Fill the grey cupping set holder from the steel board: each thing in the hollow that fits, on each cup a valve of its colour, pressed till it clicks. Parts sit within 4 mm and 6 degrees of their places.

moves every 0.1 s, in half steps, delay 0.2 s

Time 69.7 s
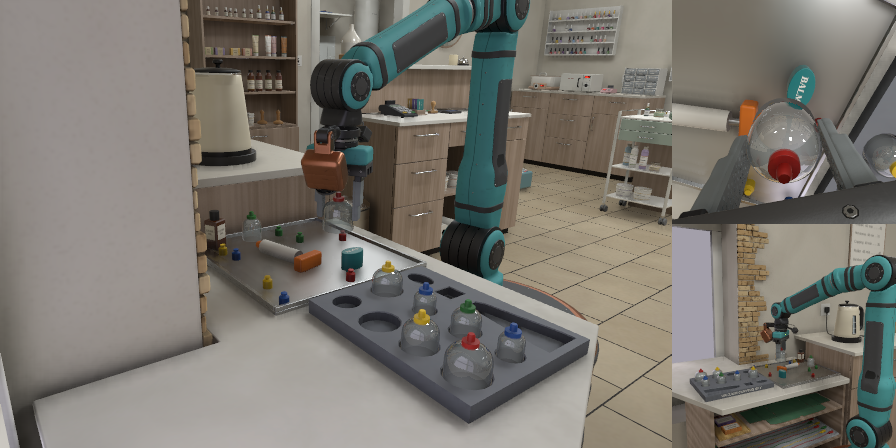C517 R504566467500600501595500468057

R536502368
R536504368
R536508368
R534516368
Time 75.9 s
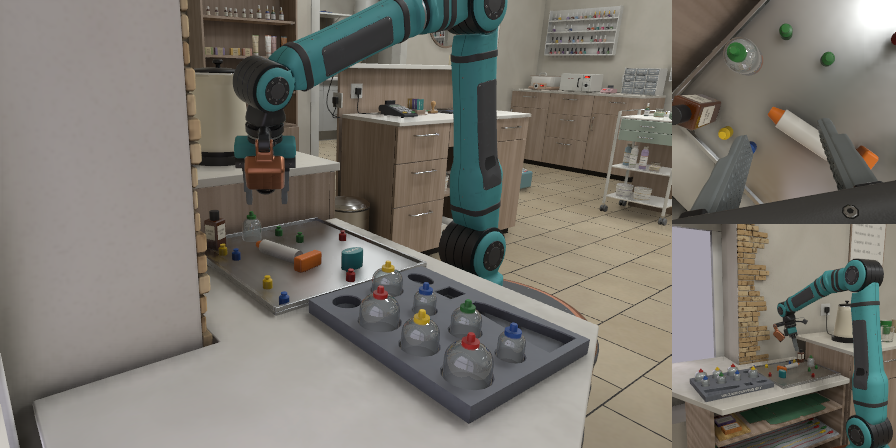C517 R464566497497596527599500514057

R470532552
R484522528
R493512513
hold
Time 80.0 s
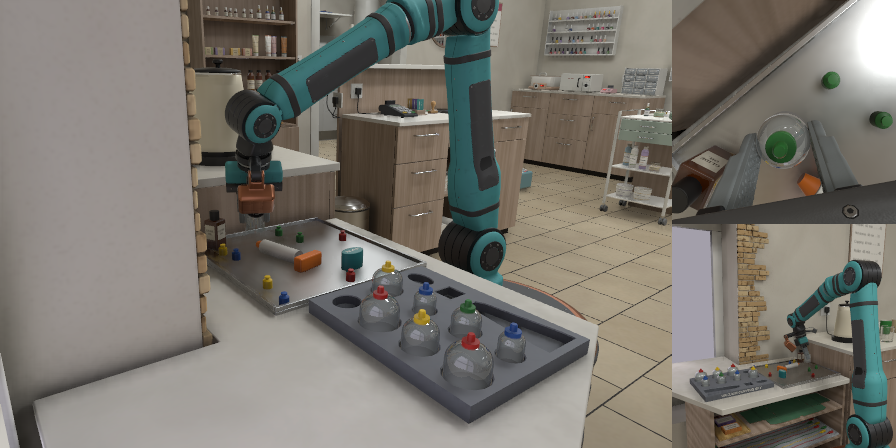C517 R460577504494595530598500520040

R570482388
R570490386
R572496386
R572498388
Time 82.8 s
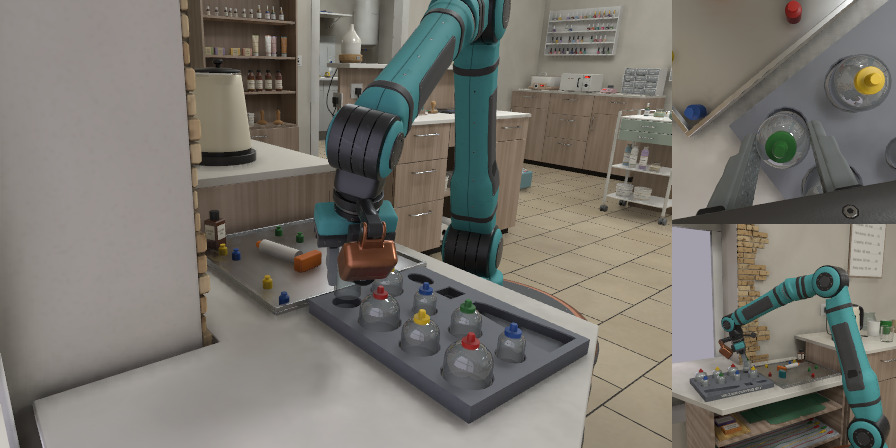C517 R506578429494595530598500520040

R499524504
R502528502
R502526502
R502520502
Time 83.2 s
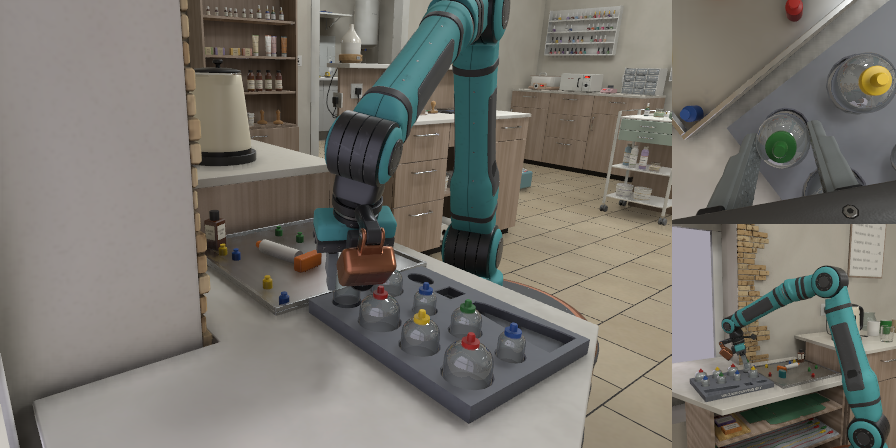C517 R506582429494595530598500520040

R500512502
hold
hold
hold
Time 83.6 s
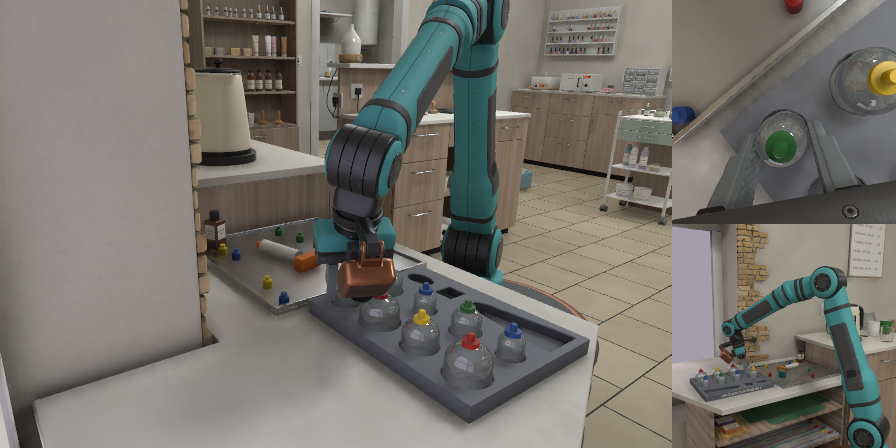C517 R506585429494595530598500520040

hold
R502498502500500500512
hold
hold
hold
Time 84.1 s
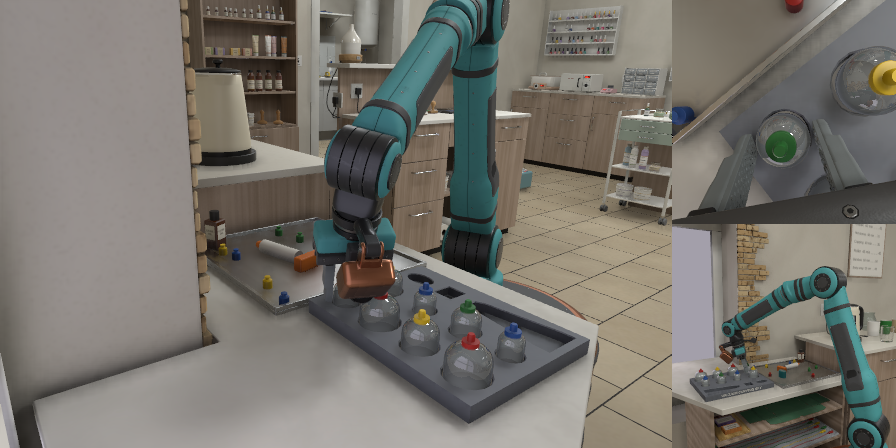C517 R506585429494595530598500520052

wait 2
R501476496
R502452488
R504420478
R504398478
R491392504496492499500
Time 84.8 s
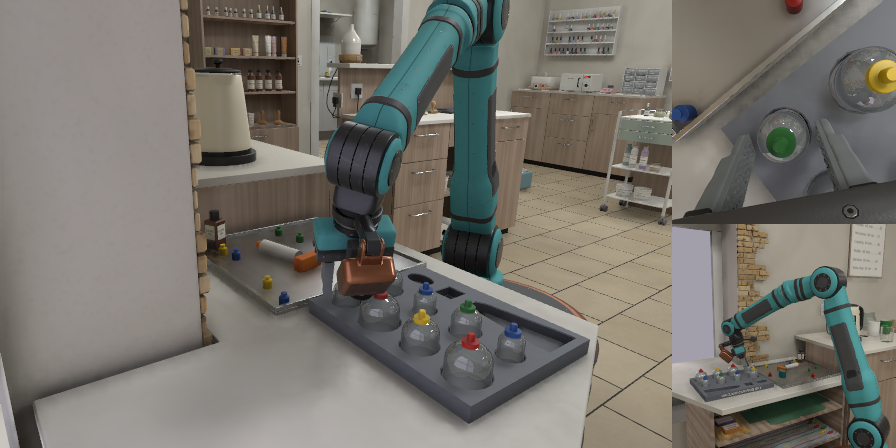C517 R506581428494595530598500520052

R478400540492482498490
R460428581488472497500
R451458609484466496500
R446486624485462494500
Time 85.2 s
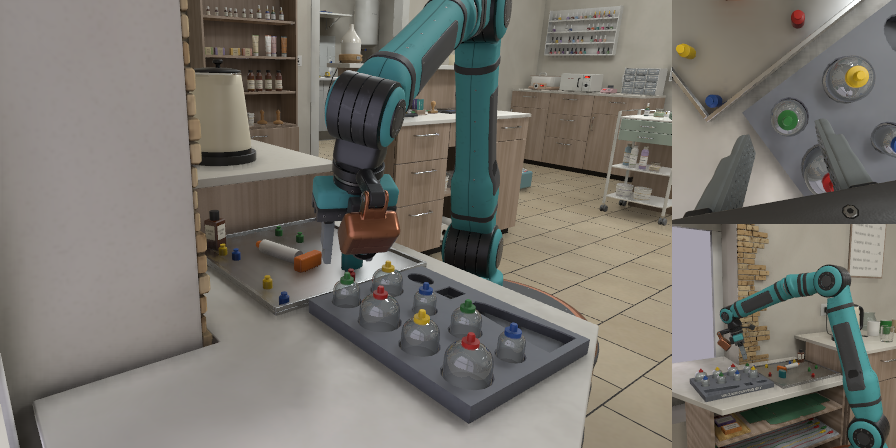C517 R505566428493596528597500524044

R443502629484460492500
R444516628484460491500
R444528626484460492500
R446542623484460491500
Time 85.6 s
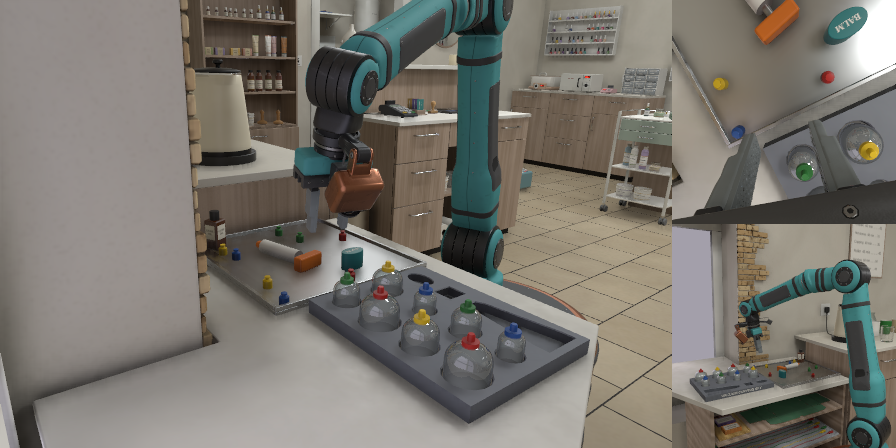C517 R495562449492598517589499545042

R447554618485460490500
R452560606487464491500
R459560590489468491500
R474556562491472492500
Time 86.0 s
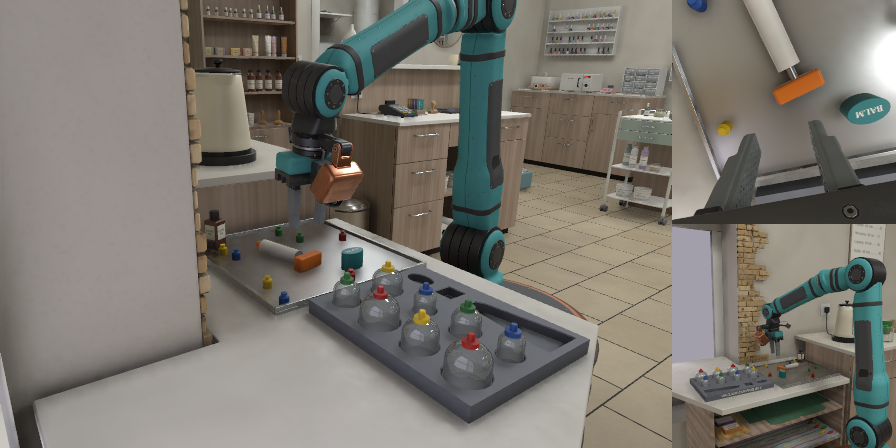C517 R486570469495600506576500565042

R485550536493476493500
R495534515
R498516507
hold
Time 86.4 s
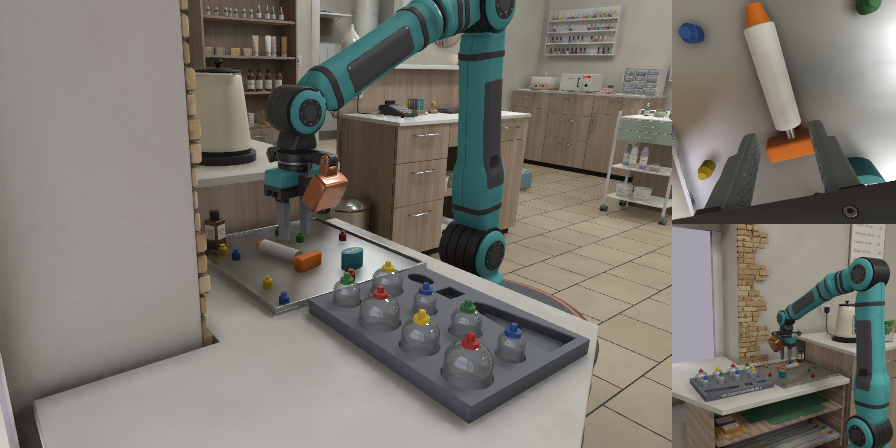C517 R482578478499600500566500575042

hold
R501498502
hold
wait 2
R503498500
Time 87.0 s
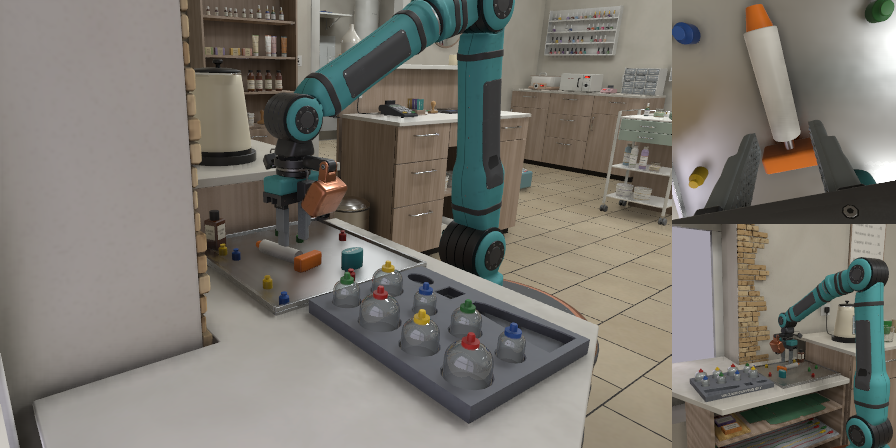C517 R481580479500600500564500577042

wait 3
R500516500
R500534500
R498544501
R501540502
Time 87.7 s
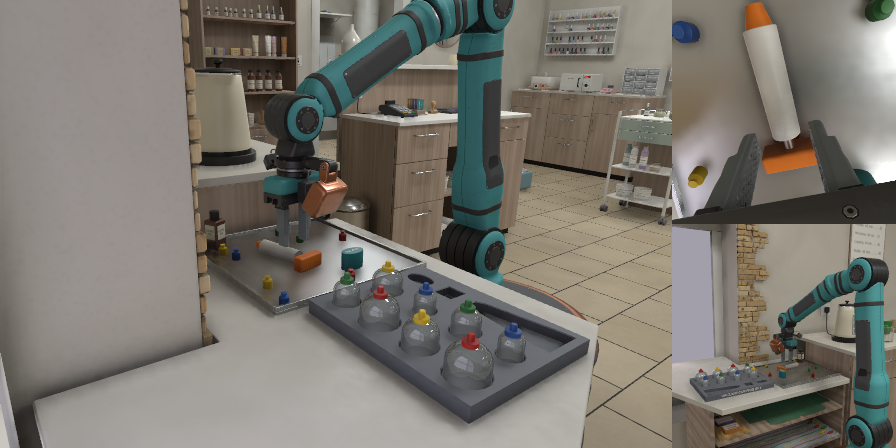C517 R482582479500600500564500577042

R501526502
hold
hold
R501498502500498500460
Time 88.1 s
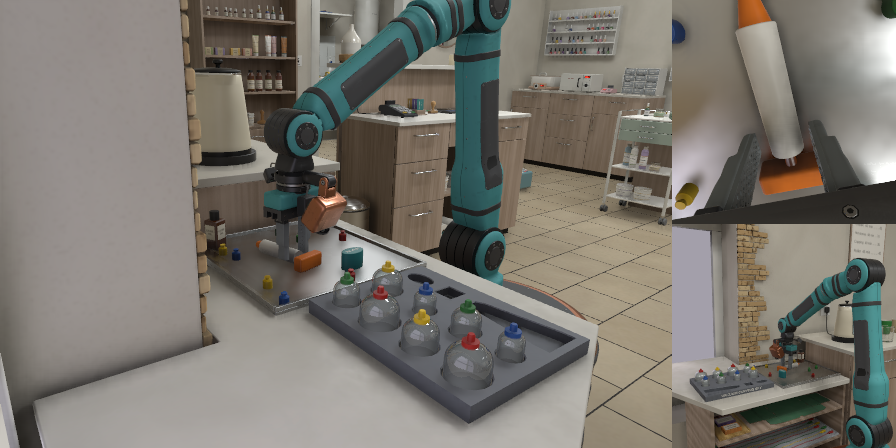C517 R481588479500600500564500577042

R501498502500498500460
R501498502500500500470
hold
hold
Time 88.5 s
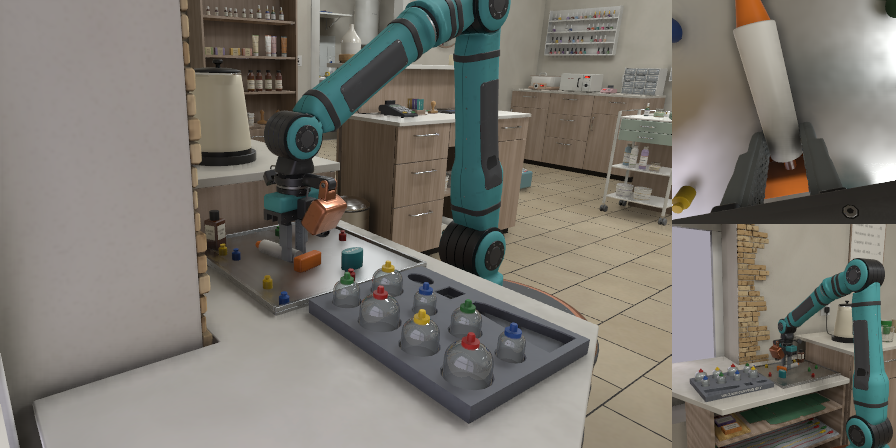C517 R481588479500600500564500577027

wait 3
R503478500
R509458495
R530438480
R552428462500502500500
R573426444500506500500
